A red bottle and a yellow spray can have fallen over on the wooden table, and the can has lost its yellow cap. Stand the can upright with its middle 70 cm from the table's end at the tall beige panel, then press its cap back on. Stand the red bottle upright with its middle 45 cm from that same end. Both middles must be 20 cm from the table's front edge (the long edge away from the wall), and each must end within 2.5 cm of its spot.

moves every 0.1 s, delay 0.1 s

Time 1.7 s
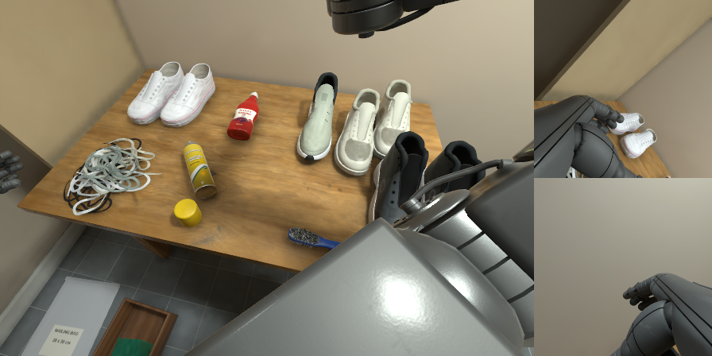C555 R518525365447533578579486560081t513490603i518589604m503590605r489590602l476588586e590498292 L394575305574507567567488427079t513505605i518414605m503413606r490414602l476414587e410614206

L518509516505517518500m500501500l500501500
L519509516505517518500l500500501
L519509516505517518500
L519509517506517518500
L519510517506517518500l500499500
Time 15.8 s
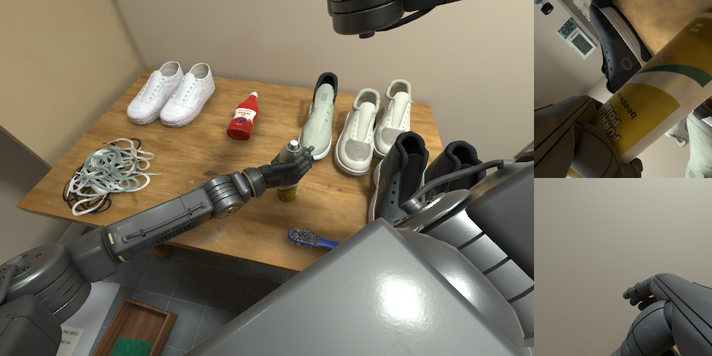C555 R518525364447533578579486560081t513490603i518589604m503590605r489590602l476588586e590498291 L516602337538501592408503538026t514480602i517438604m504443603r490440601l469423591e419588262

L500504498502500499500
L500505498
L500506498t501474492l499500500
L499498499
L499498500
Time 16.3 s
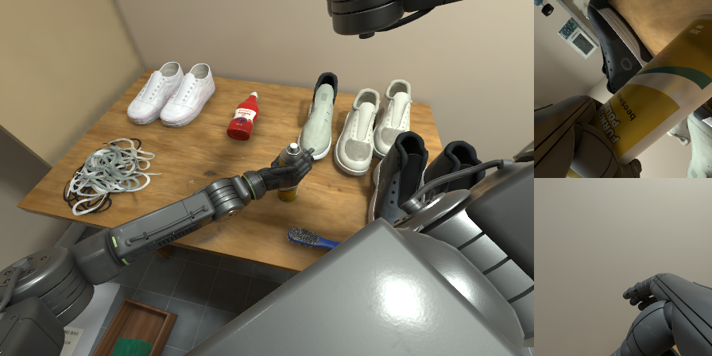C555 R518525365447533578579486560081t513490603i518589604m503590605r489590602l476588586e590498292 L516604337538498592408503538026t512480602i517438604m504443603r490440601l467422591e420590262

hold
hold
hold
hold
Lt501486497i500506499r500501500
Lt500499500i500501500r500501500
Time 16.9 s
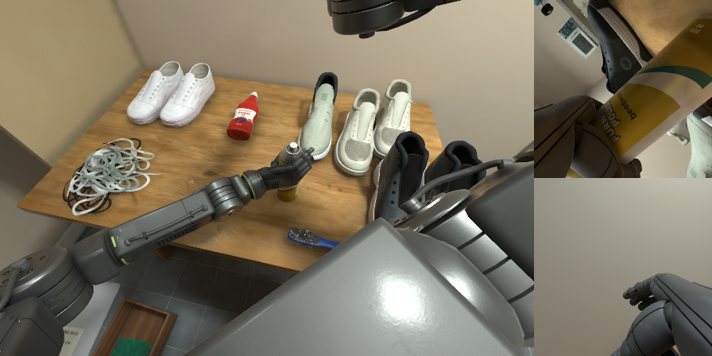C555 R518525365447533578579486560081t513490603i518589604m503590605r489590602l476588586e590498291 L516603337538498592408503538026t513480602i517438604m504443603r490440601l467422591e419589261

Lt500501500i500499500m500499500r500499500l500499500
Lt500501500i500498500m500498500r500498500l500498499
Lt499500500i500498500m500497500r500497500l500497499
Lt499500500i500498500m500497500r500496500l499497499
Lt499507501i500492501m500489501r500490500l502495498
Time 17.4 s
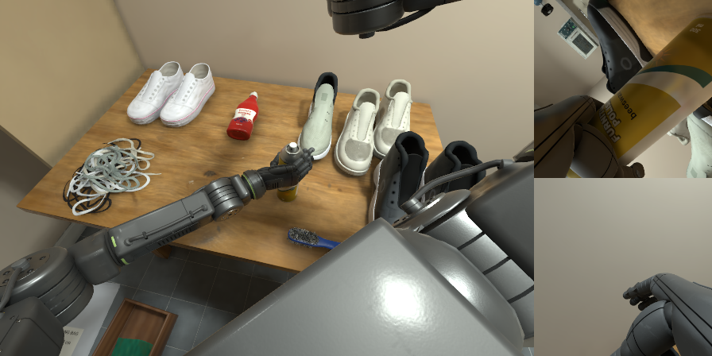C555 R518525365447533578579486560081t513490603i518589604m503590605r489590602l476588586e590498291 L516603337538498592408503538034t513484603i518435604m504441603r490438601l468421590e419589261

Lt499516501i500484501m500483502r500486501l503492496
Lt499525500i500477499m500481502r500482501l506492496
Lt500518501i500478497m500483501r500487500l504495497
Li500491499r500491500l505497498
Lt500501501i500502502r500495500
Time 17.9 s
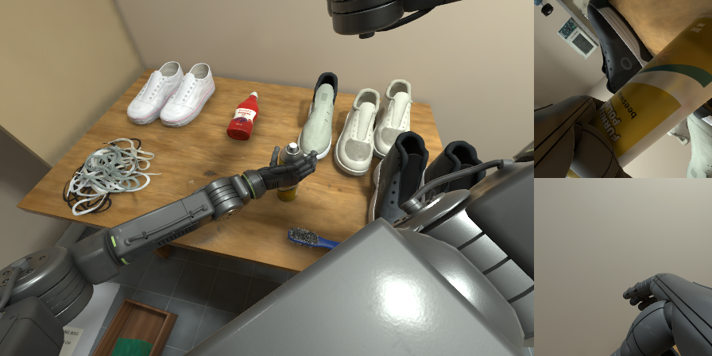C555 R518525365447533578579486560081t513490603i518589604m503590605r489590602l476588586e590498291 L516603337538498592408503538081t512507604i518409603m504418605r490418602l473413586e419589261

Ll503500500
Li500505502
Ll501501501
Li500503501l500502501
Lt501498501
Li500503501
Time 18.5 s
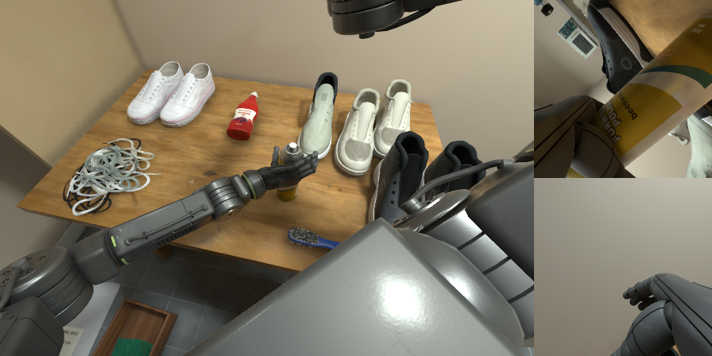C555 R518525365447533578579486560081t513490603i518589604m503590605r489590602l476588586e590498292 L516603337538498592408503538081t512508604i518413605m504415605r490414602l476413586e419589262

hold
Lt500498501i500501500r500501500l501500500
Lt500495501i500502500m500502500r500505500l501503502
Lt500492502i500503501
Lt500487503m500503500l500502501
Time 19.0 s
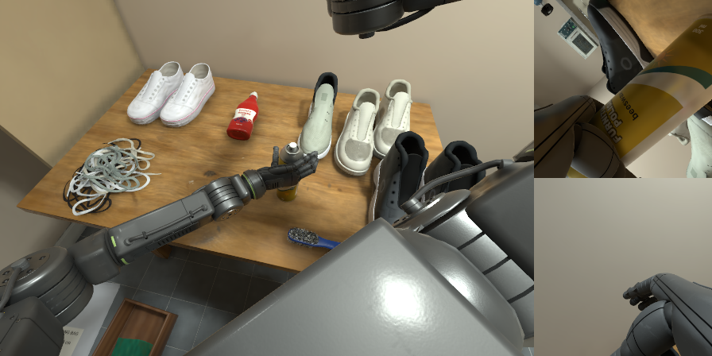C555 R518525365447533578579486560081t513490603i518589604m503590605r489590602l476588586e590498292 L516603337538498592408503538081t513510603i518414605m504415605r490416602l477416588e419589262

Li500504501
L497498491t500492502
L491497477t500499500i500502500m499500500
L484494461t500502499i500499500m500499500
L477489447t500501500i499500500m500501500r500501500l501502501
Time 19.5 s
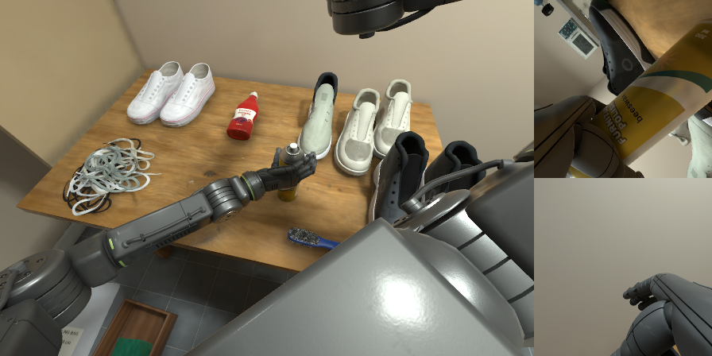C555 R518525365447533578579486560081t513490603i518589604m503590605r489590602l476588586e590498291 L515603335538499592408503538071t513501606i518417606m504418605r490419602l476418589e418591260

L471487443497499500500t500506499i500498500m500497500r500495500l500497498
L465487448491497502500m500497500
L461490460484495503500
L460495475480493504500e475502465
L460499486477493504500e478495476
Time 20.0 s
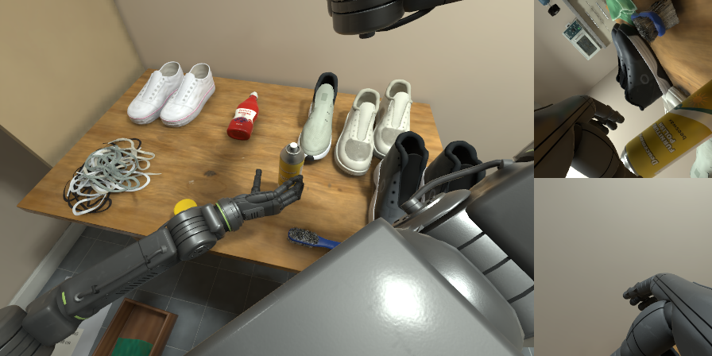C555 R518525365447533578579486560081t513490603i518589604m503590605r489590602l476588586e590498292 L504599316536507593407504535079t513506605i518415605m504415605r490415602l477418589e406599241

L460502492476492504500e479489484
L460503494476492505500e478482489
L459504495476492505500e478478492
L459504496476492505500
L459504495476492505500
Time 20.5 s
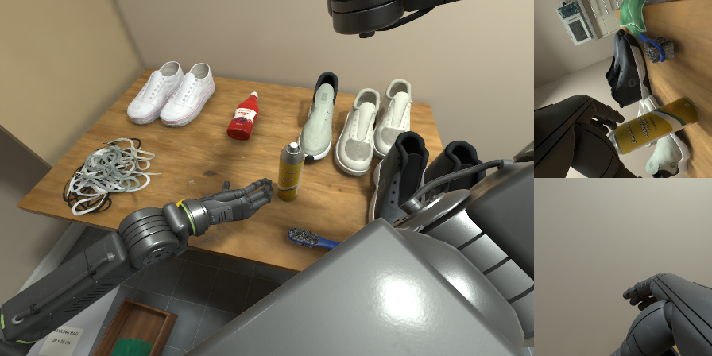C555 R518525365447533578579486560081t513490603i518589604m503590605r489590602l476588586e590498292 L487601312524538589403508523080t513507604i518415605m504415605r490414602l477418589e397594234

L458504496476492505500
L458504496475492505500
L458504497475492504500
L459504497475492504500
L459504497476492505500
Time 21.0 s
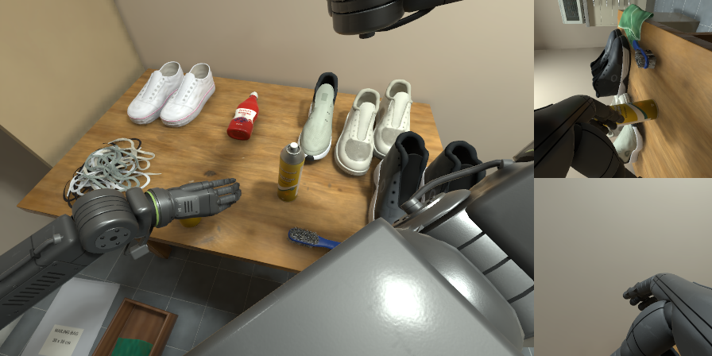C555 R518525365447533578579486560081t513490603i518589604m503590605r489590602l476588586e590498292 L470604311512567573401507510080t513507604i518415605m504415605r490414602l477418589e389584232

L459504497476492505500
L462504497477493505500
L467504497480494504500
L475503498484495503500
hold
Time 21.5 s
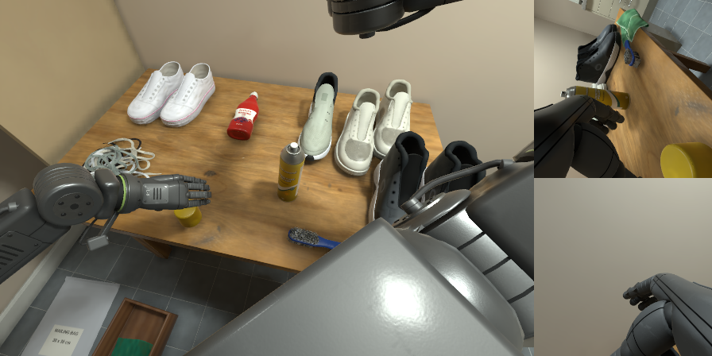C555 R518525365447533578579486560081t513490603i518589604m503590605r489590602l476588586e590498292 L455607309501588548400502498080t513507604i518415605m504415605r490414602l477418589e385575232

L493500499
hold
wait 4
L500500499
L500501499
hold
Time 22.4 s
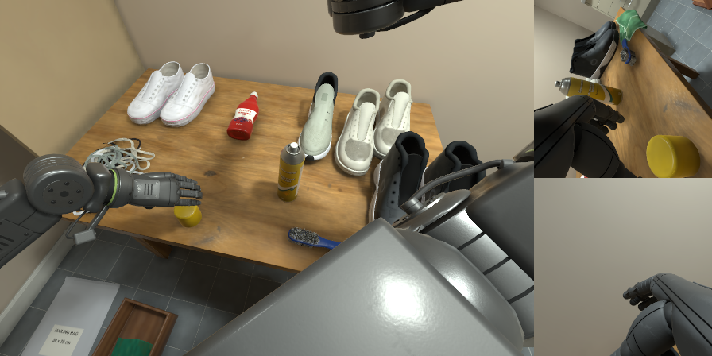C555 R518525365447533578579486560081t513490603i518589604m503590605r489590602l476588586e590498292 L451607309498591541400500495080t513507604i518415605m504415605r490414602l477418589e385574233

hold
hold
L502508500
L503517500
L503528501
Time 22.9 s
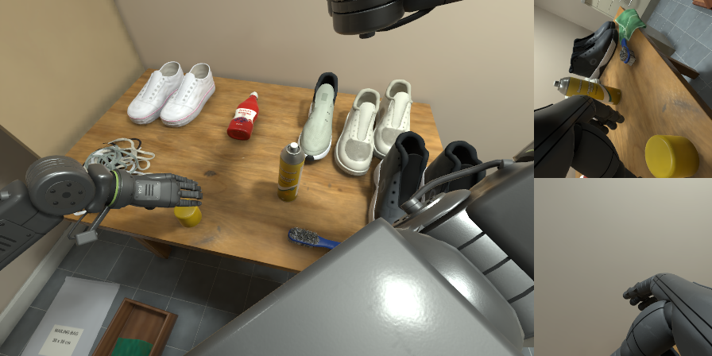C555 R518525365447533578579486560081t513490603i518589604m503590605r489590602l476588586e590498292 L451609309498591541400500495080t513507604i518415605m504415605r490414602l477418589e385574233

L503534502
L502537504
L501538505
L500534506
L500529505
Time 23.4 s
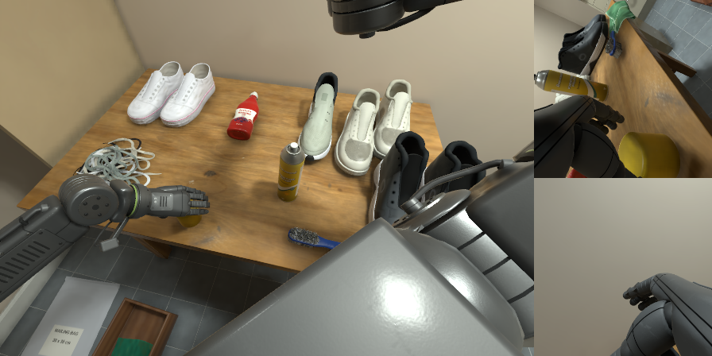C555 R518525365447533578579486560081t513490603i518589604m503590605r489590602l476588586e590498292 L452623311498591541400500495080t513507604i518415605m504415605r490414602l477418589e388580233

L500518503
L500509501
hold
hold
hold
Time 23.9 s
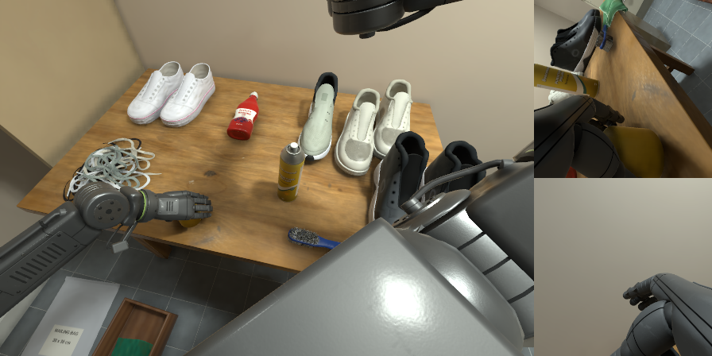C555 R518525365447533578579486560081t513490603i518589604m503590605r489590602l476588586e590498292 L452629312498591541400500495080t513507604i518415605m504415605r490414602l477418589e390584233

Lt500497500i500501500m500503500r500502500l500503502
Lt500495500i500503500m500505500r500504500l500505502
Lt500495500i500503500m500505500r500504500
Lt500495500i500504500m500505500r500504500
Lt500495500i500504500m500505500r500504500l500505501
Lt500495500i500504500m500505500r500504500l500508501
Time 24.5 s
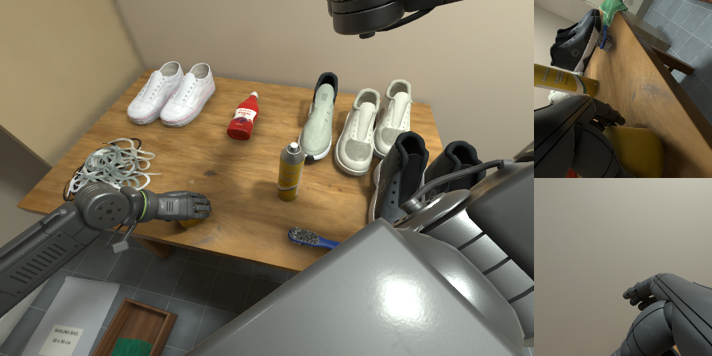C555 R518525365447533578579486560081t513490603i518589604m503590605r489590602l476588586e590498292 L452629312498591541400500495068t513501605i518419606m504421605r490419602l477423591e390584233

Lt500495500i500503500m500505500r500504500
Lt500495500i500503500m500505500r500504500l500506500
Lt500495500i500504500m500505500r500504500l500505500
Lt500495500m500505500r500504500l500505500
Lt500496500i500503500m500505500r500505500l500505500
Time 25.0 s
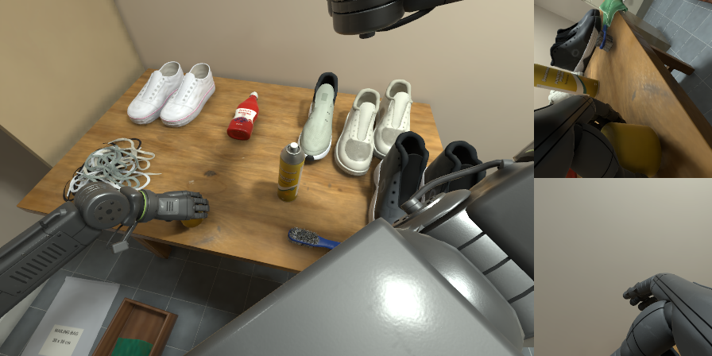C555 R518525365447533578579486560081t513490603i518589604m503590605r489590602l476588586e590498292 L452629312498591541400500495055t513494605i518425606m504428605r490425602l477433592e390584233

Lt500501500i500503500m499500500r500505500l500505500
Li500504500m500499500r500505500l500505500
Lr500505500l500505500
Li500504500r500505500l500505500
Lt500487500i500504500m500504500r500502500l500491500
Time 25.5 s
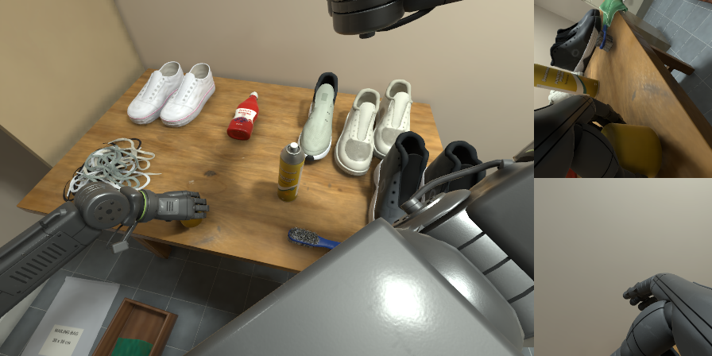C555 R518525365447533578579486560081t513490603i518589604m503590605r489590602l476588586e590498292 L452629312498591541400500495054t513495604i518429606m503428605r490432602l477441592e390584233

Lt501474497i500510499m500507499
Lt502464492i500516498m500510498
Lt502467492i499517498
Lt503468492i499521497m500513498r500504500l500502500
Lr500505500l500503500
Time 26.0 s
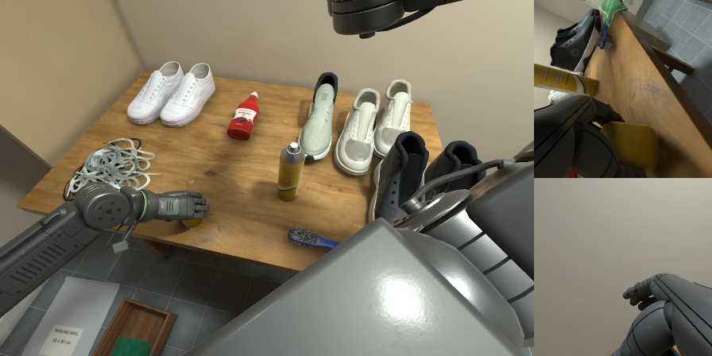C555 R518525365447533578579486560081t513490603i518589604m503590605r489590602l476588586e590498292 L452629312498591541400500495047t513488604i518429606m503429605r490433602l477432592e390584233

Li500522497m500514498r500506499
Lt502469491m501512497r500506499
hold
hold
L500484499
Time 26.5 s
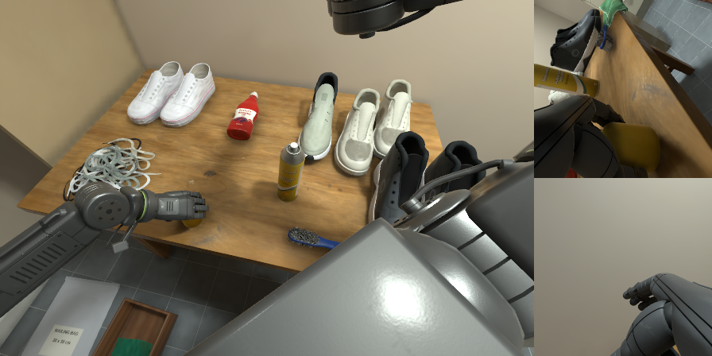C555 R518525365447533578579486560081t513490603i518589604m503590605r489590602l476588586e590498292 L452629312498591541400500495045t514489605i518431606m504431605r490437602l477434592e390584233

L501469499500501500500e494484505
L509453502500503500500t501468491i499519496m500510498r500502500
L520446505500506500500
L532444509500508500500
L540446511500511500500
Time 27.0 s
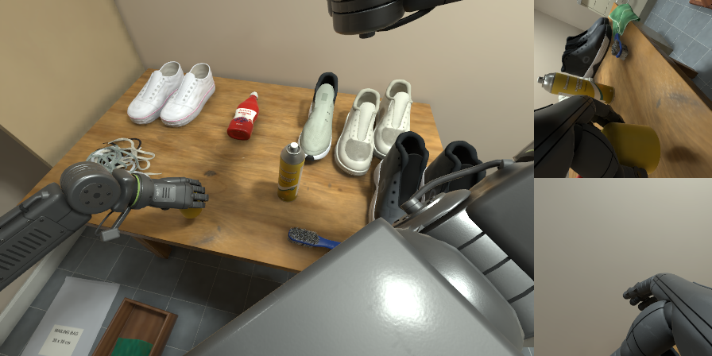C555 R518525365447533578579486560081t513490603i518589604m503590605r489590602l476588586e590498292 L455615313500591541400500499045t514489605i518431605m503432605r489437602l477434592e389578236

L545447513500512500500
L547449513500513500500
L547449513500513500500
L547450513500513500500
L548450513500513500500e534468542
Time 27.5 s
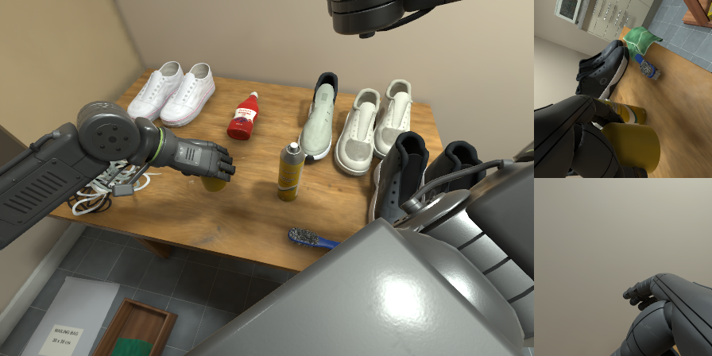C555 R518525365447533578579486560081t513490603i518589604m503590605r489590602l476588586e590498291 L473594318506591540401500516045t514489605i517431605m503431605r489437602l477434592e397570253

L549451514501513499500e535461539
L552456514501513499500e540462537
L556464515501513499500e546463535
L560479515500513500500t500468491r501502499e550464532
L562492515500513500500e553463527
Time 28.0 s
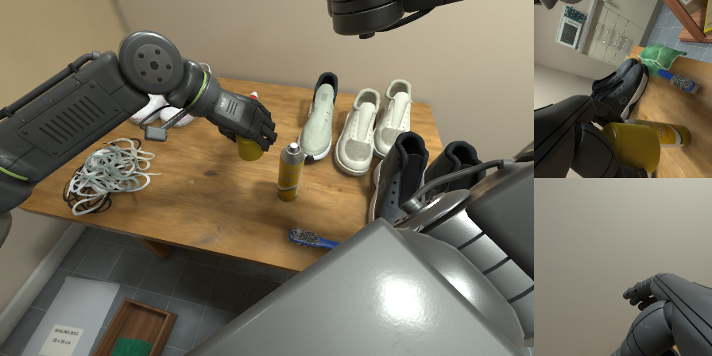C555 R518525365447533578579486560081t513490603i518589604m503590605r489590602l476588586e590498291 L494577325514591538406500533045t514489605i517431605m503431605r489437602l477434592e412556269

L557502514501511500500e551468522
L547505511501509500500r501505499e545474516
L530505507e530485509
L515503503
L505501500501501499500
